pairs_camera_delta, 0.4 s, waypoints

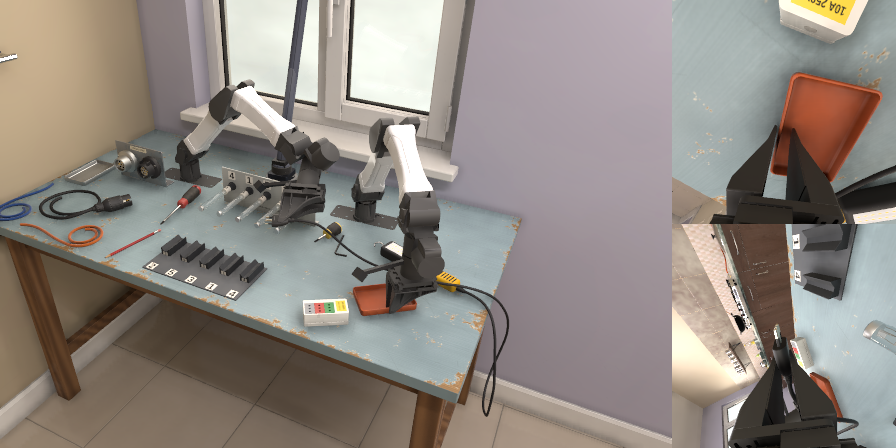R -134 -9 1373, -15 82 -56, 7 57 82, 14. L 125 190 1284, -4 86 51, -22 -51 83, 19. Camera 853, 3 -85 -53

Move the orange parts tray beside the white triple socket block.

R: position x=+0 y=+0 z=+0 grip=-10 | L: position x=+0 y=+0 z=-1 rotation rx=-0.8 ry=+0.2 rz=-0.1 grip=-8
